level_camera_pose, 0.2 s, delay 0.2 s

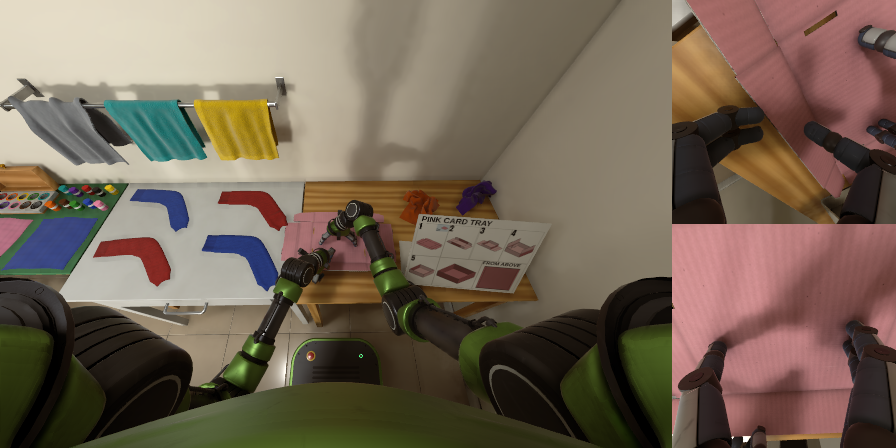R 10 853 452, 0 100 1, 100 0 1, 126, tips 0 -75 146, 12 74 146, -12 74 146. L -44 833 328, 12 98 16, 57 -21 80, 39, tips 0 29 129, 12 -27 130, -12 -28 131. Base. Head 0 57. Camera 869, 0 84 54, 100 0 0
R502713363500600501600500501126t500500500i500500500m500500500 L489708332512598516557479580039t500500500i500500500m500500500 B500500500 E500500

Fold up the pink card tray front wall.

R502715362500600500600500501117t500501501i500496502m500496502 L489706334512598517557479579024i500510496
